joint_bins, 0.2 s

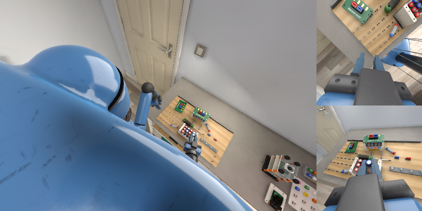R joints -54 -33 118 -55 -38 64, 357 -30 147, 85 30 -42, 34 -94 0, 17. L joints 28 -8 124 20 -111 -72, 378 294 156, 20 -25 -95, -79 -61 0, 30. Torso joints 766. Base. Camera 79 43 874, 36 32 -88, 66 -75 0

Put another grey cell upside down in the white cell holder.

128 128 127 127 128 129 0 128 128 128 128 128 128 80 128 128 128 128
